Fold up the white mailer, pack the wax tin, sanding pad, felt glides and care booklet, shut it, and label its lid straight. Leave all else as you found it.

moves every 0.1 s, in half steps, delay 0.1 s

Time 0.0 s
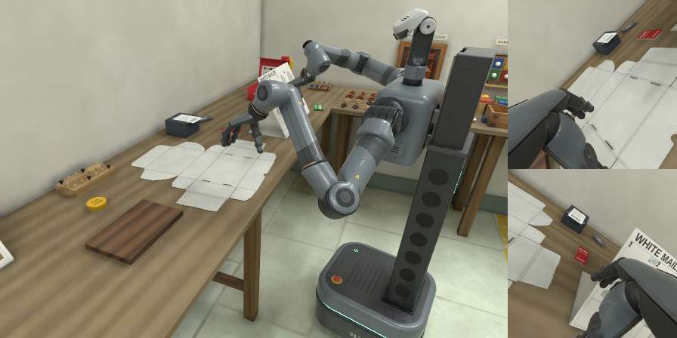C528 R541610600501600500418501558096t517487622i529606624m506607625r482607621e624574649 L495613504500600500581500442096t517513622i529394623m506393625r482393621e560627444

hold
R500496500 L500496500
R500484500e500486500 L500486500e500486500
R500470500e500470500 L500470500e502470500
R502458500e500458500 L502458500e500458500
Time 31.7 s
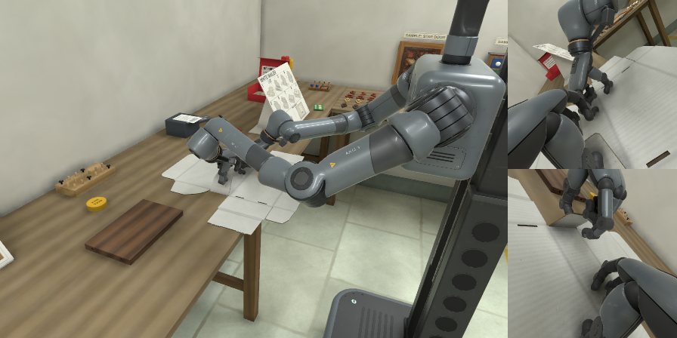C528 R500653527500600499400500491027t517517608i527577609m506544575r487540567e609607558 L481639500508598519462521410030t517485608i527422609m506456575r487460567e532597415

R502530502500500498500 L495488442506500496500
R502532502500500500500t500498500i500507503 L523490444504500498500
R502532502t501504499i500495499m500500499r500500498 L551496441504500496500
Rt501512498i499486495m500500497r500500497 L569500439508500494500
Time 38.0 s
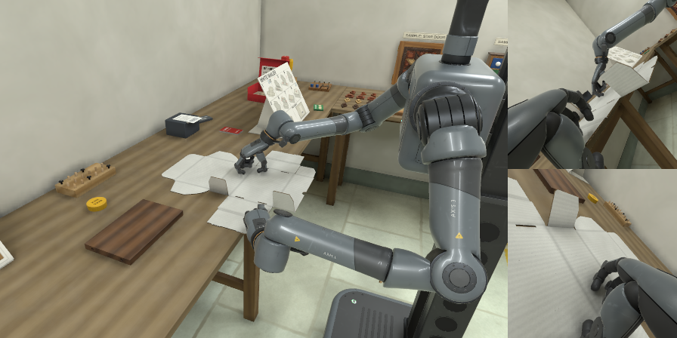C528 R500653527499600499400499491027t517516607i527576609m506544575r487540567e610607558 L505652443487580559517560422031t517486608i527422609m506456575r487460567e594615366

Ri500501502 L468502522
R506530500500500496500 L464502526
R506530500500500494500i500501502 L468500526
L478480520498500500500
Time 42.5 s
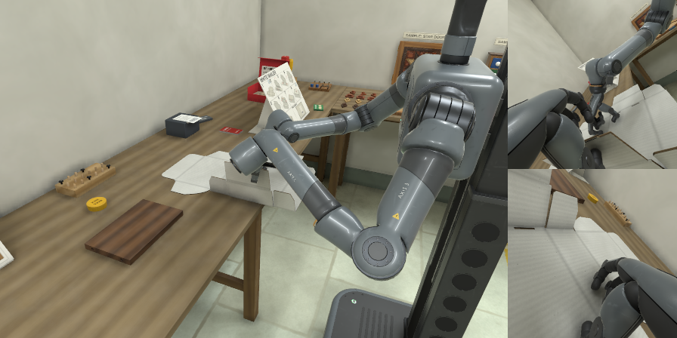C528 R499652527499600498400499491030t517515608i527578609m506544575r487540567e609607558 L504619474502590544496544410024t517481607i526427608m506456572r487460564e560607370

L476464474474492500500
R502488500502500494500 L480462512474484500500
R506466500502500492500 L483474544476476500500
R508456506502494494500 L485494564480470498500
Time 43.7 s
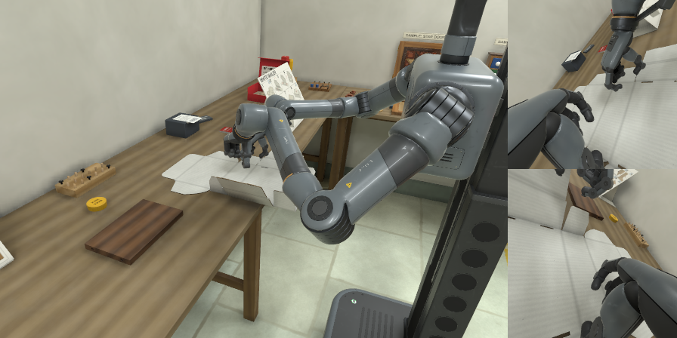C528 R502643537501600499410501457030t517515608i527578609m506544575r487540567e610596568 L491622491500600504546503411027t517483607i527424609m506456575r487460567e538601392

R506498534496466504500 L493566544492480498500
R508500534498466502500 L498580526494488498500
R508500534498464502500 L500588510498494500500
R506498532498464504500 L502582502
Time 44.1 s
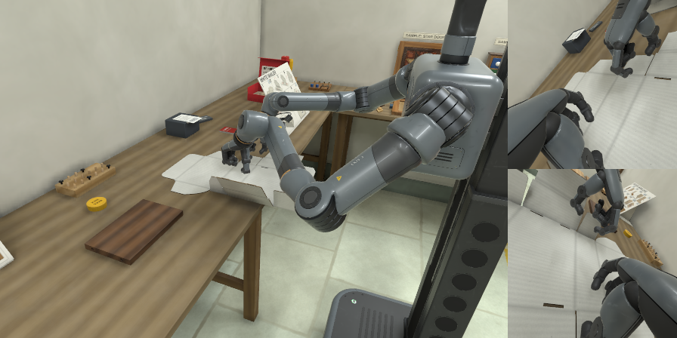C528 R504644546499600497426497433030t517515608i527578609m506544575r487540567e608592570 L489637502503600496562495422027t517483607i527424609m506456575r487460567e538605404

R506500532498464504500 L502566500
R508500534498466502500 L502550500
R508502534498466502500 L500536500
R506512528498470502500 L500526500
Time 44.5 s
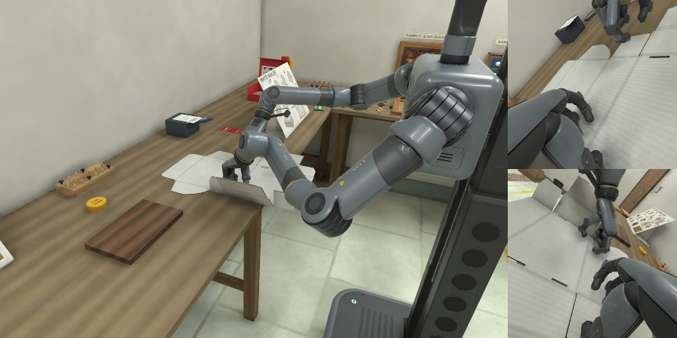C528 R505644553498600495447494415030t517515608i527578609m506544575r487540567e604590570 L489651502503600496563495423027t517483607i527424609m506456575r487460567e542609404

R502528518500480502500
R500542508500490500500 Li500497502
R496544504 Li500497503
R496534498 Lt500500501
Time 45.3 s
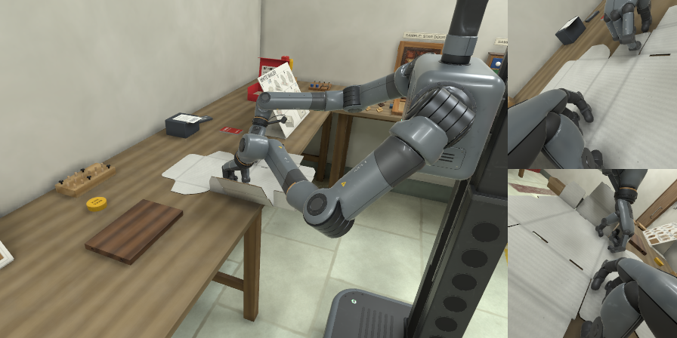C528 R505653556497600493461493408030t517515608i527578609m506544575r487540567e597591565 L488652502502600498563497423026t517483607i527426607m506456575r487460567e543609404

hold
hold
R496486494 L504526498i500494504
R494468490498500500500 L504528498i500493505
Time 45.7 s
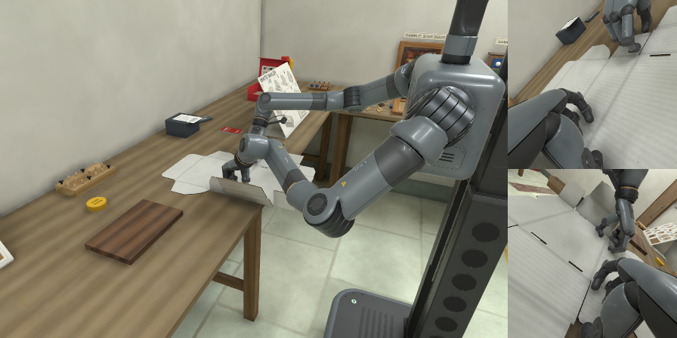C528 R505653555497600494461493408031t517513608i527578609m506544575r487540567e597591565 L488652502502600498563497423026t517483608i526426608m506456575r487460567e543609404

R490456486488500506500t501502499 L504530496498500498500
R488454482476500512500t501503499e508496508 Li501492505
R488458478468500514500
R486464476464498514500t501504498 Li501491505
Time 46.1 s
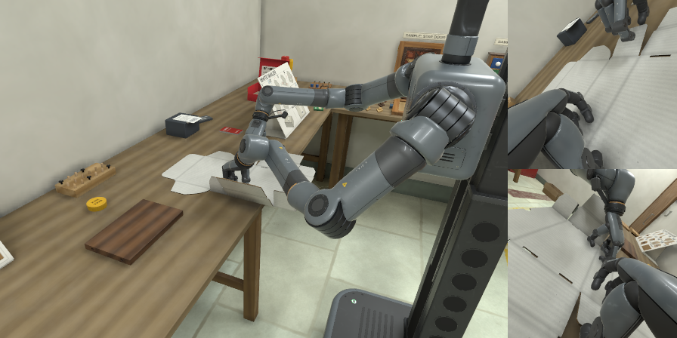C528 R504644553493599486461484409032t517512609i527578609m506544575r487540567e599590567 L488652502501600500563499423026t517483607i526426608m506456575r487460567e543609404

R486472474466498514500
R484480470470500512500t500503499 Li501490505
R480494464 L502530498
R479510456498498498500
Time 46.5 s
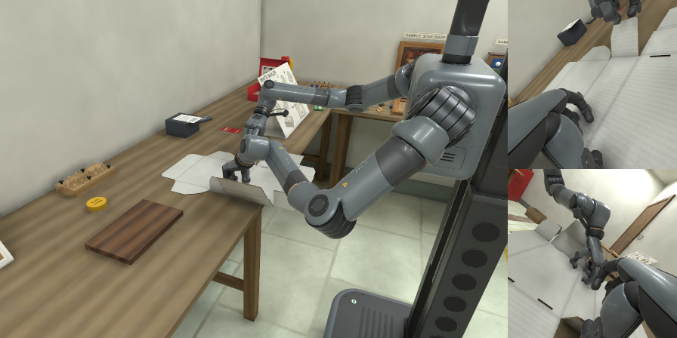C528 R502635547483592464464460415027t517517607i527578609m506544575r487540567e599592566 L489652502501600500563499423026t517483607i527426608m506456575r487460567e543609404

R475518456512500494500t500499500 Li501489505
R477522460522500490500
R479526462524500488500t501498500
R477528462522500490500t501498500 Lt501502502i501488506
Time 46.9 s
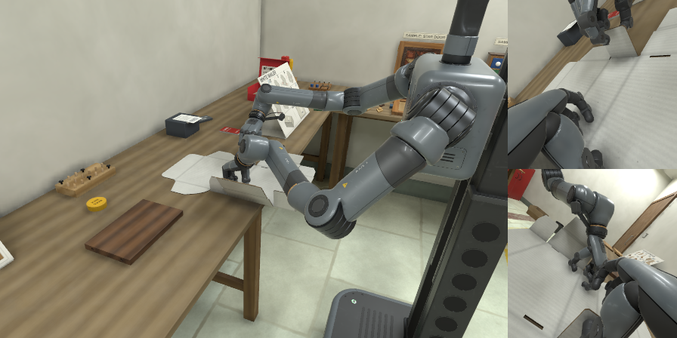C528 R498638538487595470464468413028t517517607i527578609m506544575r487540567e596592563 L489652502501600500563499423026t517483607i527425608m506456575r487460567e543609404

R479530464520500492500t500498500 L502530498
R482534470518502492500t500498500
R488524484510502494500e486494494 Li501487505
R492512496t500499500 L502530496
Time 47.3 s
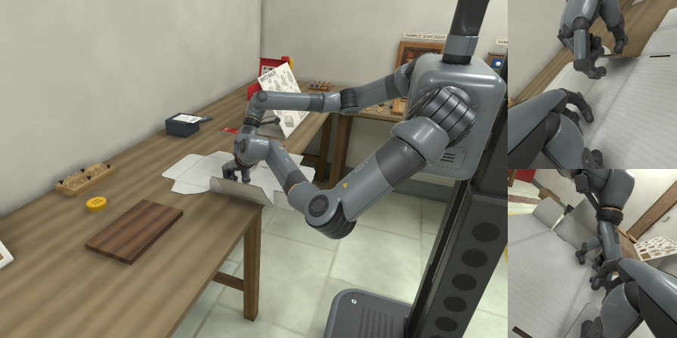C528 R495643531493599484462483409029t518515608i527578609m506544575r487540567e591592560 L489652502501600500563499423026t517483608i527425609m506456575r487460567e543609404

Lt501503501
Li501486505
Rt499499500
Lt500503501
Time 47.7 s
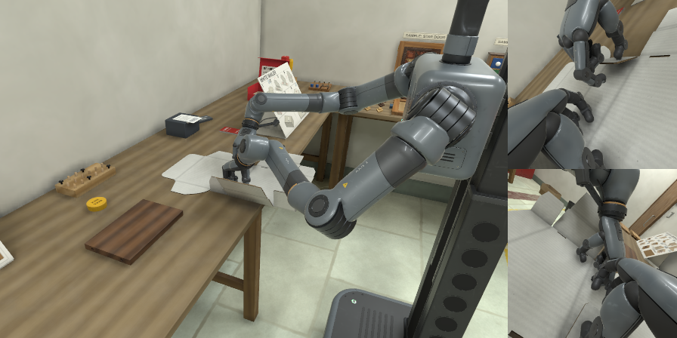C528 R495645529494599487461486409030t518514608i527578609m506544575r487540567e591591560 L489652502501600500563499423026t518483608i527425609m506456575r487460567e543609404

R494504504 Li501486505
R492508506
Li501485505
Rt500501500 Lt499503501
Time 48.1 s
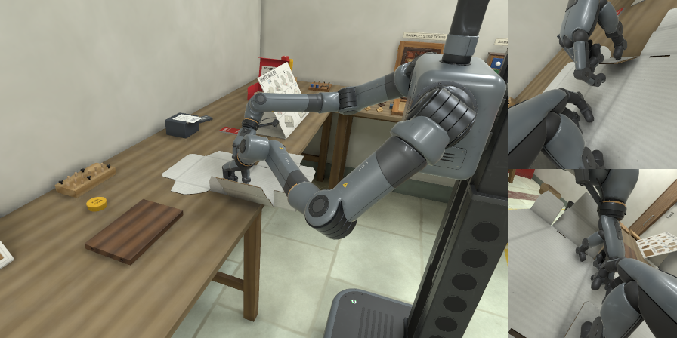C528 R494645530494599487461486409030t517514608i527578609m506544575r487540567e590591559 L489652502501600500563499423027t518484608i527425609m506456575r487460567e544609404

hold
hold
R506486522494500502500 Li501484505
R515470544486498506500
R521472556486498506500 L500530500494500498500
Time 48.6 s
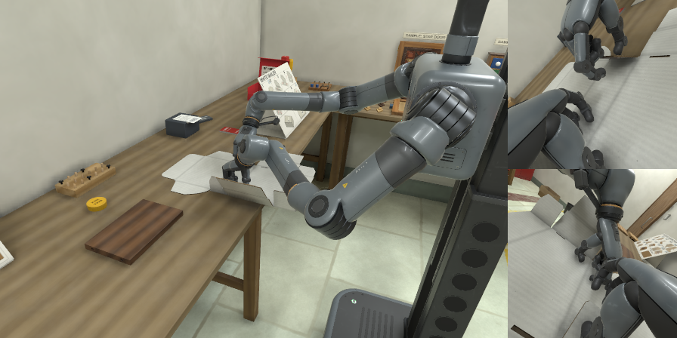C528 R495643532493599485462483409030t517515608i527578609m506544575r487540567e591591560 L489652502501600500563499423027t518483608i527425609m506456575r487460567e544609404

R523482556490500502500 L500532500496500498500
R535486540494500502500 L500532498498500500500t499502501
R552490521494500502500 L500532498498500500500
R572496499494500500500
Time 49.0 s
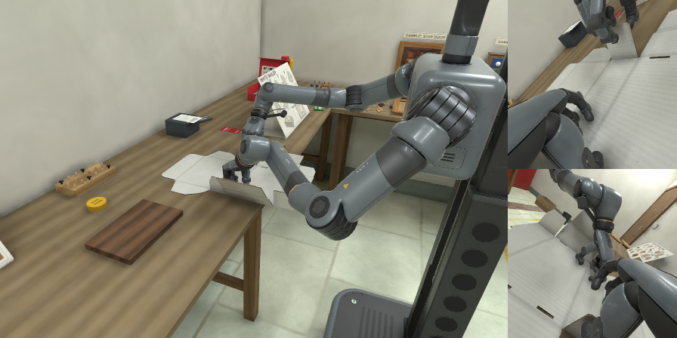C528 R503637542489597478463475411030t517515608i527578609m506544575r487540567e599591566 L489652502500600502563501422029t517484608i527423610m506456575r487460567e544610403

R586502485492500500500e598514531 L500532498t500496500i500500501m500500499r500500499
R594510487490500502500e606510527 Lt500489498i499510497m500500497r500500497
R596516495488500504500e606508517 Lt501483496i499516494
R598518499486498506500e604508507 Lt501485497m500500497r500500497
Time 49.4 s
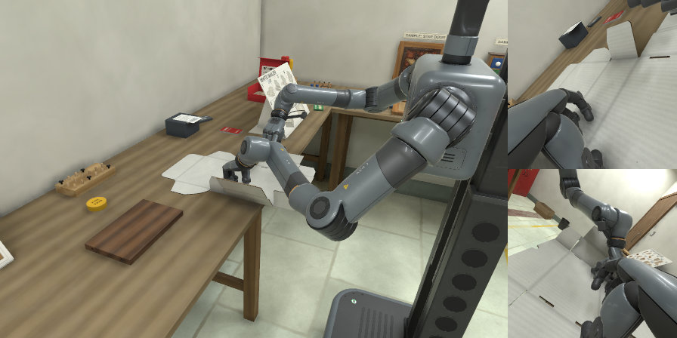C528 R520637540488596473463471412030t517515608i527578609m506544575r487540567e619594573 L489652503500600502563502422027t517483607i527423609m506456574r487460566e544610403

R596520499484498504500e600502501 Lt502491500i500505499m500500497r500500497
R590524499484500504500 Lt501508503i501488504m500500503r500500503
R582532499486500504500 Lt500513504
R560548499488498504500 Lt500515505i501488504
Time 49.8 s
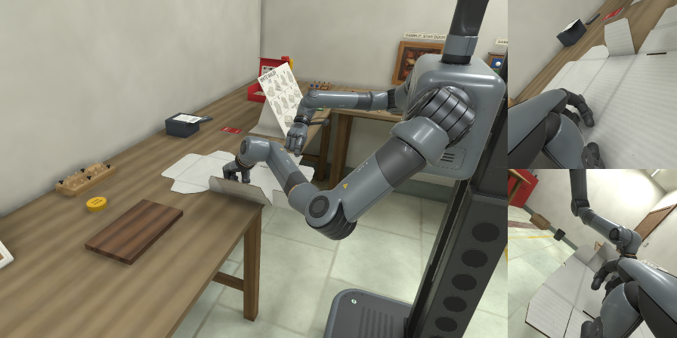C528 R542640539484592464464460416030t517515608i527578609m506544575r487540567e642594574 L489653502501600500563500422012t518474604i526435606m506456571r487460563e544610403

R536560496488498504500 Lt500514504i501492503m500500501
R514558488490500502500 Lt500514502i500493502
R498546480492500502500 L504530490t501513502
R486528470 Lt501513501
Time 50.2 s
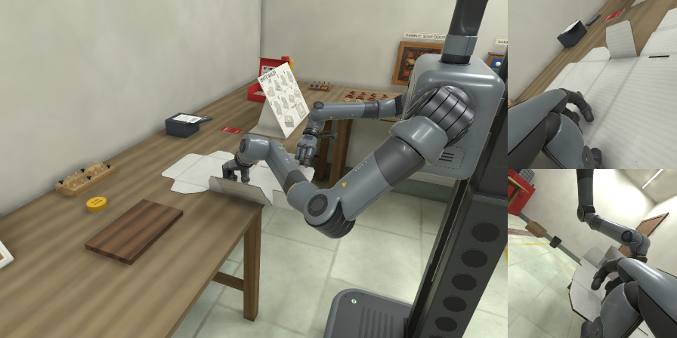C528 R552651537481588456466452419030t517515608i527578609m506544575r487540567e650599569 L488652503500600500563500422024t517480608i527424609m506456575r487460567e543609404

R482506466 Lt500514501i500497502
R486474474506500498500 Lt500514500
R490448482510500496500e502470524 Lt500515500i500499501
R488442480510500494500 Li500500501
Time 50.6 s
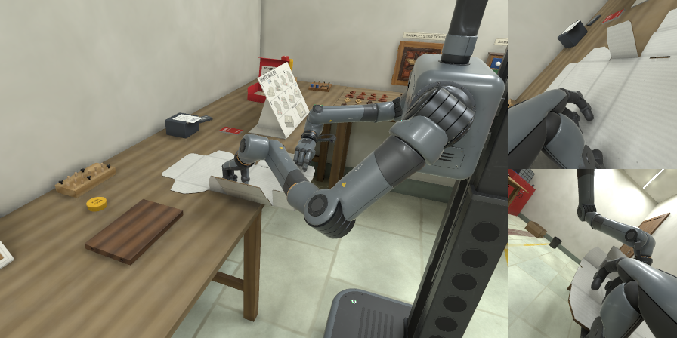C528 R549651531481588456466452419030t517515608i527578609m506544575r487540567e648601568 L488652503501600501563500422028t517483609i527421610m506456575r487460567e543609404

R482448470510500494500 L504534492
R479460458514500494500 L504534490t501513499i500501501
R475474448518500492500 Li500501500
R471492444522500490500t500500499 Lt501512498
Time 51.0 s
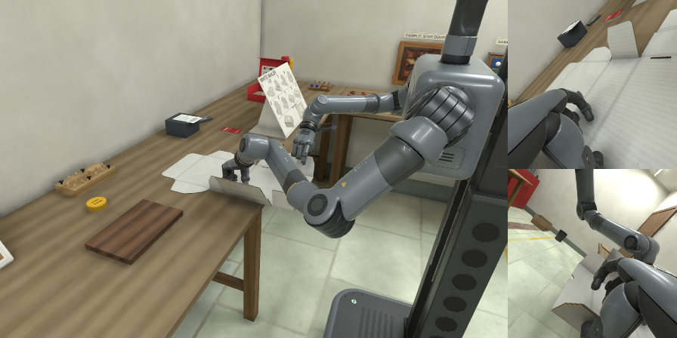C528 R546641523485593465464462415030t517514608i527578609m506544575r487540567e646595573 L488651504501600500563500422029t517484609i527422610m506456575r487460567e543609404

R471510444524500488500
R473528448526502488500 Lt501511497i500501499
R477536454524502490500
R486526472514500494500 Li500501499
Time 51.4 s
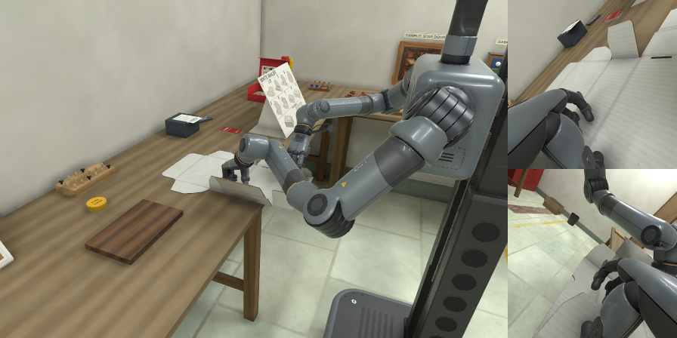C528 R541644512493598483462482409030t517515608i527578609m506544575r487540567e635595574 L488652504501600500563500422028t518484609i527423609m506456575r487460567e543609404

hold
L506532490t500510497
Lt500509497
hold
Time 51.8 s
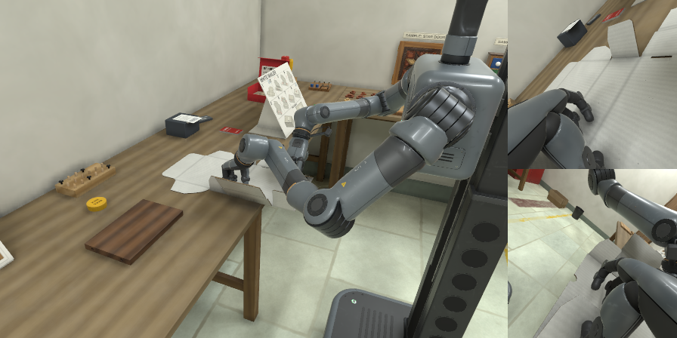C528 R540646510495599487462486409029t517515608i527578609m506544575r487540567e631596573 L488652503501600500563499422028t518484608i527424609m506456575r487460567e543609404

Lt500508497
R498500500
R498500498 Li500500501
hold
hold
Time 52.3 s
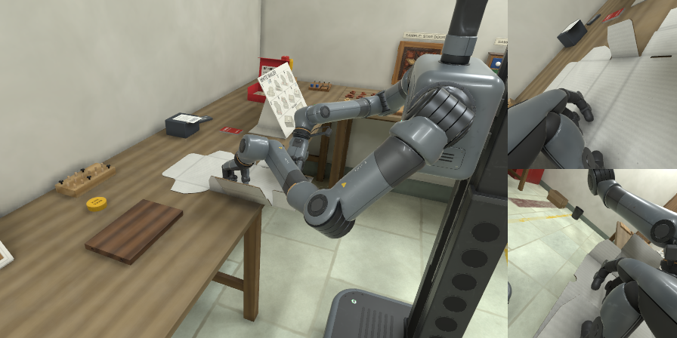C528 R541646510494599487462486409029t517515608i527578609m506544575r487540567e631596573 L488652503501600500563500423028t518484607i527424608m506456575r487460567e543609404

hold
R508482520492500504500t499499500
R517464540484500506500 Lt499508498
R523464556480500508500 Li500500501
R525470564476500510500
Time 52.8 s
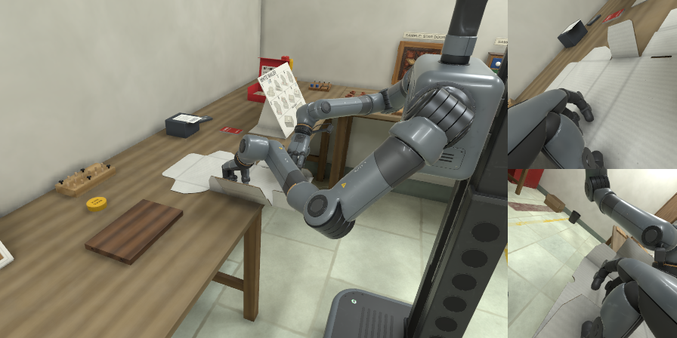C528 R542642514492598482462480410030t517514608i527578609m506544575r487540567e636594575 L488652503501600501563500423028t518484607i527424609m506456575r487460567e543609404

R529474572476500510500t501500500
R533478578478500510500
R531486578482504508500 Lt499508499
R527496574488510504500 Li500500502
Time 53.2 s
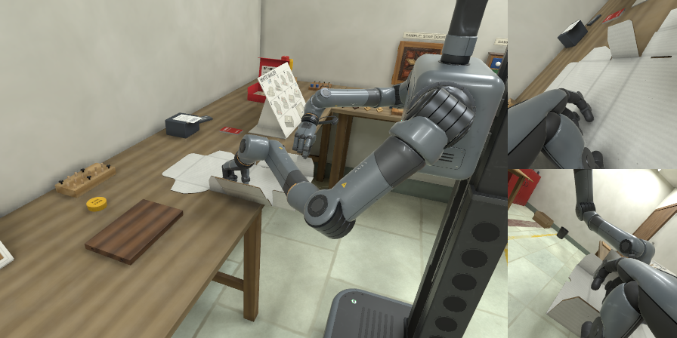C528 R549635529484592465464462415030t517514608i527578609m506544575r487540567e649590575 L488652503501600501563500423028t517484607i527424609m506456575r487460567e543610404

R519506562494520502500
R513514550498528500500
R509516544498532500500e544484491 Lt500508499
R507516542498534500500
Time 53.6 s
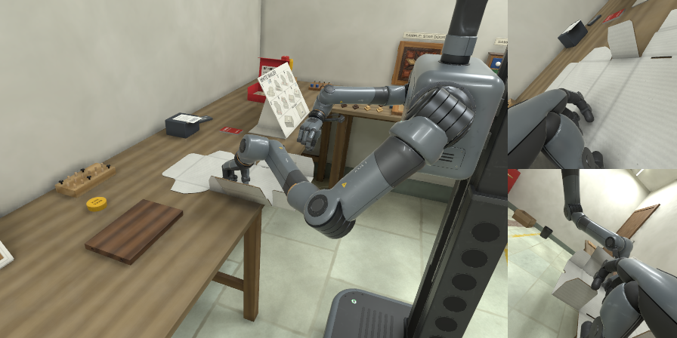C528 R554636543476590463453456423030t517514608i527578609m506544575r487540567e659588573 L488652504500600501563500423028t517484608i527424609m506456575r487460567e543610404

R508518540498534500500
R506522538498534502500
R502532530496530506500 Li500499501
R498546524492528512500
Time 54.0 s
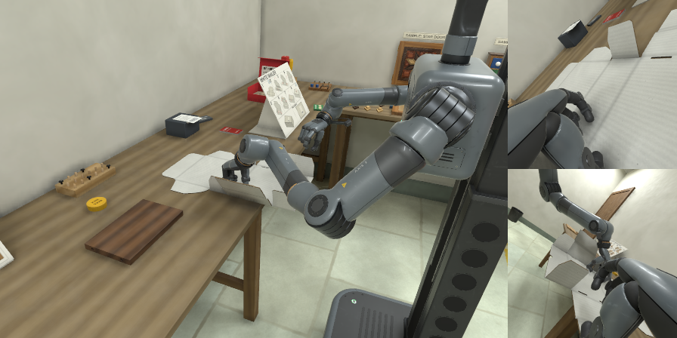C528 R555639552467589468436454439030t517514608i527578609m506544575r487540567e668586570 L488652504500600501563501423028t517484608i527424609m506456575r487460567e543610404

R494564516488524518500
R492568508486520520500
R492544502492512512500
R496516500
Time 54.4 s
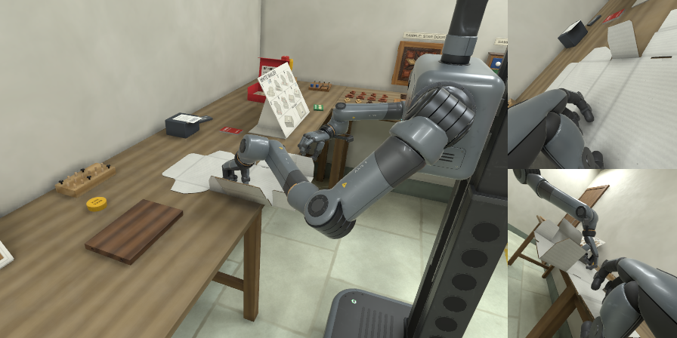C528 R554651556451581468432441456030t517514608i527578609m506544575r487540567e672599560 L488652504500600501563500423028t517484608i527424609m506456575r487460567e543610404

hold
hold
hold
hold
R496500498
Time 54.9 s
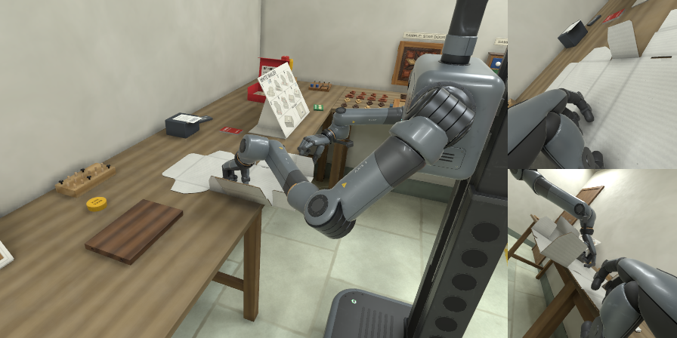C528 R554653556449580469432440457030t517514608i527578609m506544575r487540567e672600558 L488652504500600501563500423028t517484608i527424609m506456575r487460567e543609404

Li500499500
hold
hold
R480500504e484500512
R464500508e470504518 L504532490496500498500
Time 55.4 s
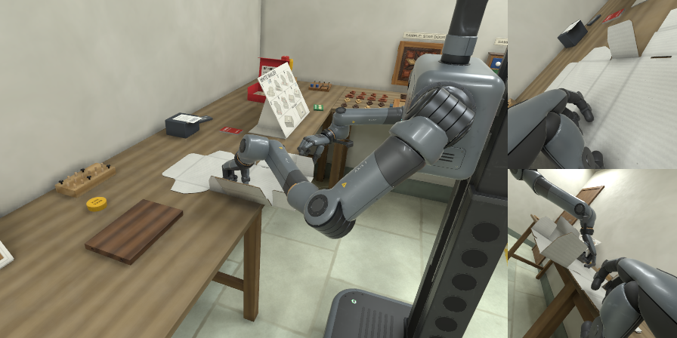C528 R554653556449580469432440457030t517514608i527578609m506544575r487540567e672600558 L488652503501600501563500423028t517484608i527424609m506456575r487460567e543609404

R458502509e466508516 L504530490494500496500
R460498508e468508514 L504530490494500498500i500499501
R472478504500500498500e484492518
R484458498502498496500
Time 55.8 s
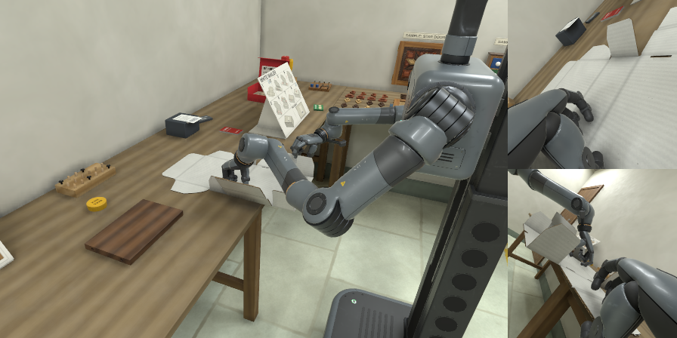C528 R546653557449580468432440457030t517514608i527578609m506544575r487540567e665601561 L488652503502600499563498423028t517484608i527424608m506456575r487460567e543609405

R488450492504496496500
R484450490504492494500t499501500 Li500499502
R478450486504490494500
R474450482504488494500
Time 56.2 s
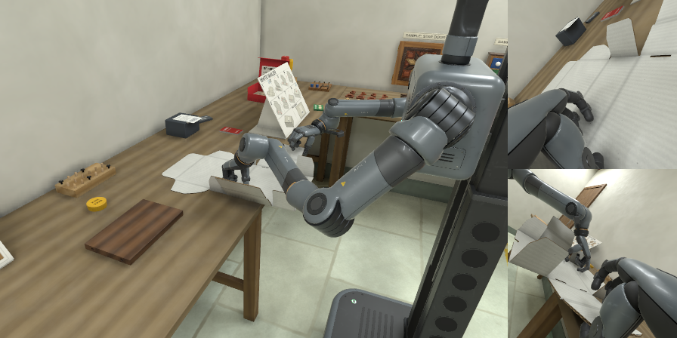C528 R543643556453582469432443454030t518514608i527578609m506544575r487540567e664595567 L488652503501600498563498423030t517486608i527423608m506456575r487460567e543609405

R472450478502488494500e474470530
R472452474502488494500e472468530 Lt499506498
R472456468504488494500 L504532490496500498500i500499502
R470458462504486496500
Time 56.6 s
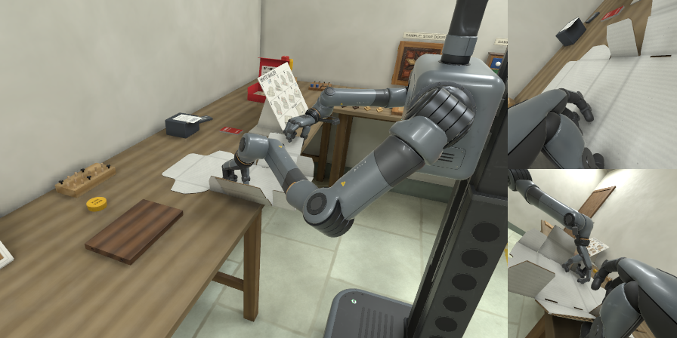C528 R539632551459585467434447446030t517514608i527578609m506544575r487540567e658589573 L488652503501600499563498423031t517487608i527424609m506456575r487460567e543609405

R471462456504486496500t499501499
R471468450504488494500
R471474446504490494500
R471478442504492496500
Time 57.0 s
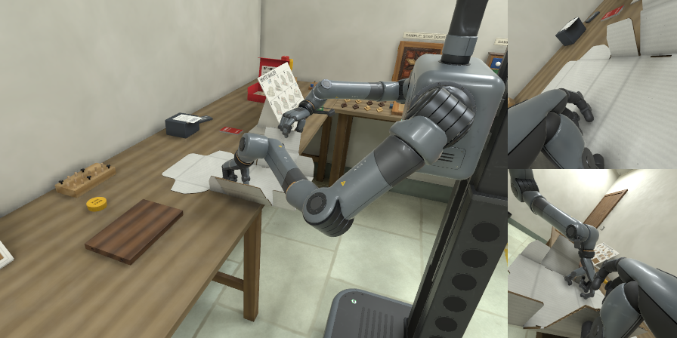C528 R533623541466588466438452438030t517515608i527578609m506544575r487540566e650585577 L488652503502600498563498423031t517487608i527424608m506456575r487460567e543609405

R467486438502496498500t500500499 Li500499503
R465492436502498498500
R467500432e458504503
R469506436 Lt499505498
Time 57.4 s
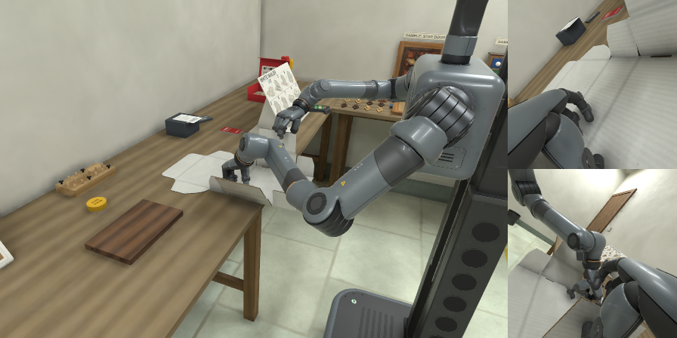C528 R528619530469589467440455435030t517515608i527578609m506544575r487540567e641585579 L488652503502600498563498423031t517488608i527424609m506456575r487460567e543609405

R480506460t501501499
Li500498502
R496502500t501500500
Rt501499500
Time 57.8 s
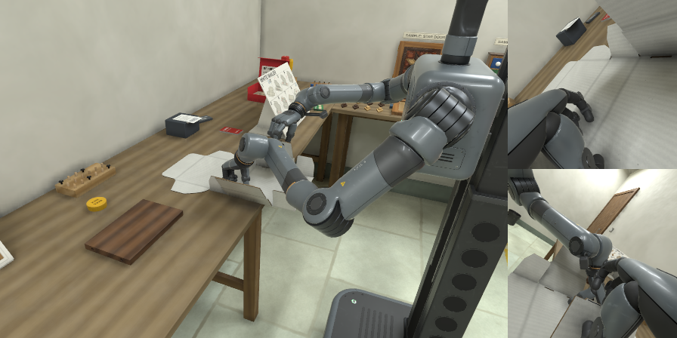C528 R524620519469589467440455434029t517516608i527578609m506544575r487540567e636586579 L488652503502600499563498423031t517488608i527424609m506456575r487460567e543609405

R500502506t501499500 Lt498505498
R512500534
R525496564
R531498576500500498500t500499500 Li500497502
